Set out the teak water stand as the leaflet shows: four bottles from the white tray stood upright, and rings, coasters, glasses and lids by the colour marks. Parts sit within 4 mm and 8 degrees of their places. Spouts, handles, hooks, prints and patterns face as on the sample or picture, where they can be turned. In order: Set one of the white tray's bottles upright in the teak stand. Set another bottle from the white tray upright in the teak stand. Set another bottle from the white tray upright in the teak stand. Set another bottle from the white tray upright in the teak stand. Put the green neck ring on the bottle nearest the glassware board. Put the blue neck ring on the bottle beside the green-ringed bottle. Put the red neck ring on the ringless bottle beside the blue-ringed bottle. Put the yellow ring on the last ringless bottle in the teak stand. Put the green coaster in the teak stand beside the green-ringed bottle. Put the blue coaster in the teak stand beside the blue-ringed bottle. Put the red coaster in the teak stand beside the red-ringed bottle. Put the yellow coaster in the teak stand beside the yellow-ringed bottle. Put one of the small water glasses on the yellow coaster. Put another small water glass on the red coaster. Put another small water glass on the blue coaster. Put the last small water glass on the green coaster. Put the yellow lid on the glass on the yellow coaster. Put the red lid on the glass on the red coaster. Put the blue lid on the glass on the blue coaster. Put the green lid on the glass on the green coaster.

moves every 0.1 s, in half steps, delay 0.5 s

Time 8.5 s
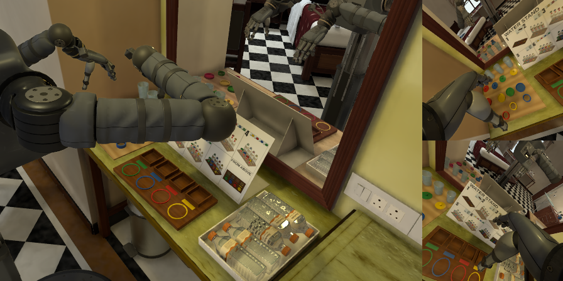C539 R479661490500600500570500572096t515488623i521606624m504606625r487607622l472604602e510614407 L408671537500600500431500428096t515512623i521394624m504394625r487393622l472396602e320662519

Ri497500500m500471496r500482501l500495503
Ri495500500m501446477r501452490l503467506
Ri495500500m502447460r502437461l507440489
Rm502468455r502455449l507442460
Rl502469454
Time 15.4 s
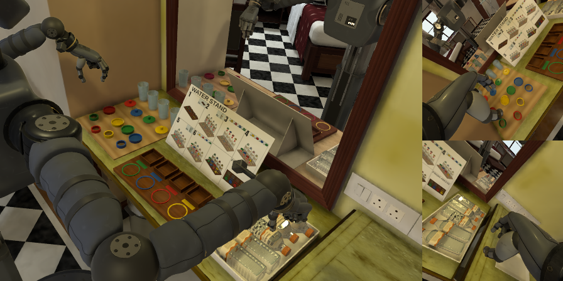C539 R555675392500600500572500569024t515520624i515574626m506543574r490540566l479539560e479621321 L398675549500600500406500465052t515487624i524420625m506419625r490460566l478461560e304659524

Re507546506 Le514526518
Re507546506 Le516526518
Re509546506 Le517528516
Re509544506 Le517526516
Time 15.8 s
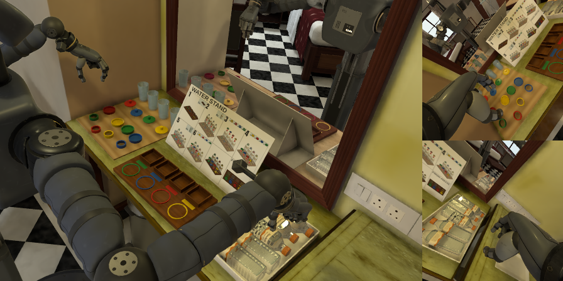C539 R555675391501600500572500569024t515520624i515574626m506543574r490540566l479539560e479630321 L398675549500600500406500465052t515487624i524420625m506419625r490460566l478461560e306665528

Re510544509 Le519526517
Re512546509 Le520528517
R500500500e512542509 Le521526515
Re510536509 L500502500e519522513
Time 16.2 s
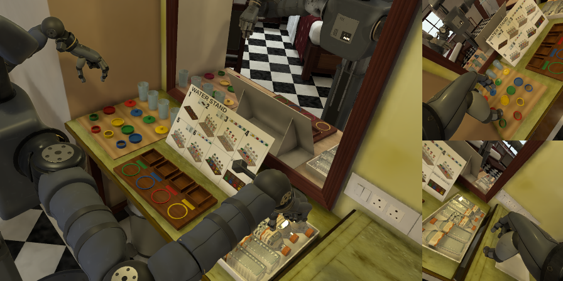C539 R555675392500600500572500569024t515520624i515574626m506543574r490540566l479539560e480640321 L398675549500600500406500465052t515487624i524420625m506419625r490460566l478461560e309670532

Re510530509 Le516520510
Re510528509 Le516518510
Re508524508 Le514514510
R500502500
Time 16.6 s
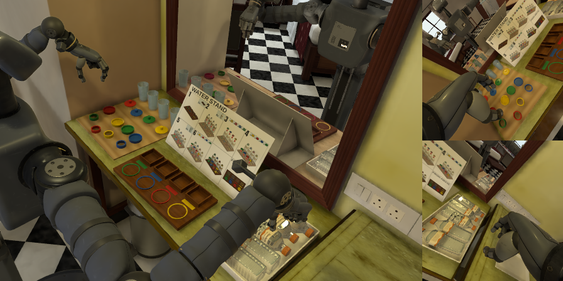C539 R555675392500600500572500569024t515520624i515574626m506543574r490540566l479539560e482650323 L398675549500600500406500465052t515487624i524420625m506419625r490460566l478461560e313676535

Re507516506 Le511510505
Re507516506 Le511510505
R500502500
hold
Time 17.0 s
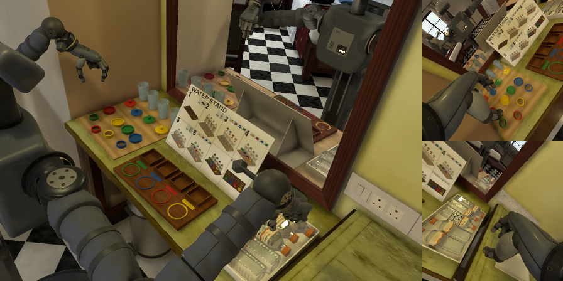C539 R555675391501600500572499569024t515520624i515574626m506543574r490540566l479539560e484657324 L398675549500600500407500465052t515487624i524420625m506419625r490460566l478461560e316681538

hold
hold
R490512508
R479526518500498502500
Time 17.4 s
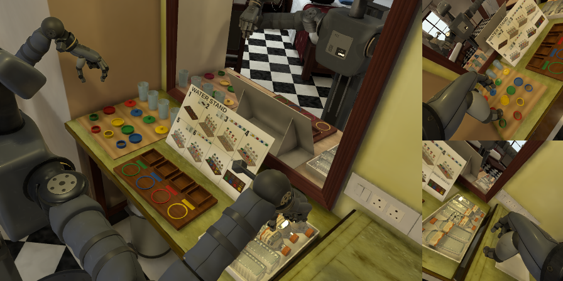C539 R555675391501600500572499569024t515520624i515574626m506543574r490540566l479539560e485661326 L398675549500600500406500465052t515487624i524420625m506419625r490460566l478461560e319683539

R464546530
R453562542500498500500
R445572548
R442574550500498500500
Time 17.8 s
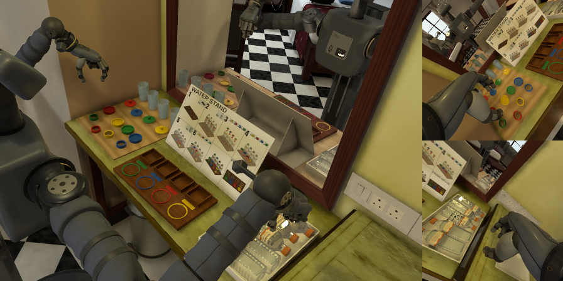C539 R555675391500600500572500569024t515520624i515574626m506543574r490540566l479539560e485661326 L398675549500600500406500465052t515487624i524420625m506419625r490460566l478461560e319683539

R442574550
R442574550502498500500
R442574550
R442574550500498500500e512506509
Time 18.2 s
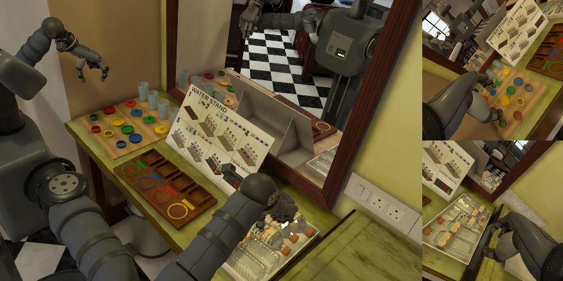C539 R548684398500600500571500570024t515520624i515574626m506543574r490540566l479539560e482661323 L398675549500600500406500465052t515487624i524420625m506419625r490460566l478461560e319683539

R442574550e519510513
R445572548500498500500
R453562542
R461548532500498500500
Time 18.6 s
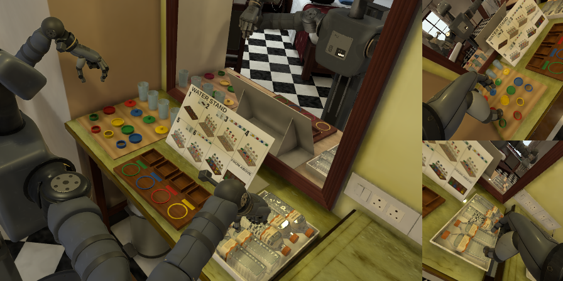C539 R535700408500600500570500571024t515520624i515574626m506543574r490540566l479539560e480660321 L398675549500600500406500465052t515487624i524420625m506419625r490460566l478461560e319683539

R477530519
R487516509
hold
hold
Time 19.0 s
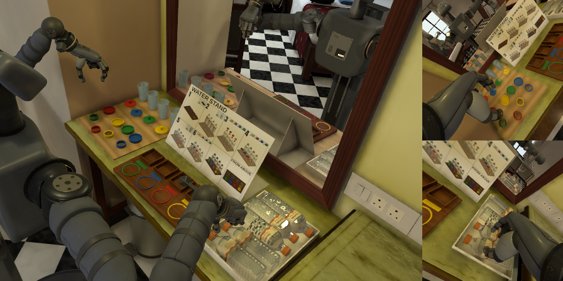C539 R523716419500600500569500572024t515520624i515574626m506543574r490540566l479539560e484661324 L398675549500600500406500465052t515487624i524420625m506419625r490460566l478461560e319683539

hold
R500512498
R503526497
R500540498
